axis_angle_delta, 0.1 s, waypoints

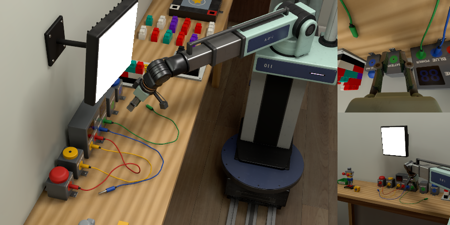R 508 -554 866, -13 -46 -88, 96 -27 0, 26. Base. Camera 1978 -109 2120, -75 -15 -64, -24 97 4

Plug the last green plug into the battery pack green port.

position: -6.1 3.4 -1.1; rotation: 0.00 0.00 -1.00 14.0
base: 0.0 0.0 -0.1
